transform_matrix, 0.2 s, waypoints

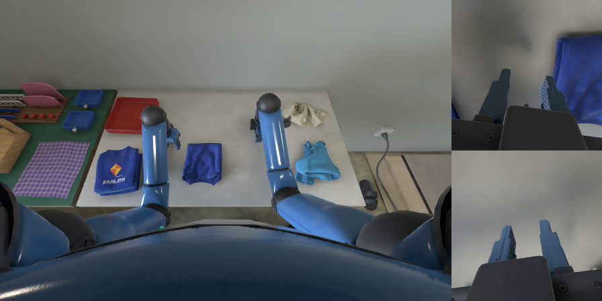R 538 -142 88, 9 -1 -100, 100 0 9, 33. L 491 234 81, 9 0 -100, -20 -98 -1, 42. Base. Camera 95 0 784, 47 0 -88, 1 -100 0
right matrix: 0.002 0.996 0.088 0.538 1.000 -0.001 -0.007 -0.142 -0.007 0.088 -0.996 0.088; gripper: 0.033
left matrix: 0.977 -0.195 0.090 0.491 -0.196 -0.981 -0.003 0.234 0.089 -0.014 -0.996 0.081; gripper: 0.042
base: 0.000 0.000 0.000

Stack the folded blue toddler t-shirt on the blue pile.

right matrix: 0.002 0.997 0.071 0.537 1.000 -0.001 -0.007 -0.125 -0.007 0.071 -0.997 0.086; gripper: 0.036
left matrix: 0.953 -0.288 0.089 0.495 -0.289 -0.957 -0.003 0.229 0.086 -0.023 -0.996 0.081
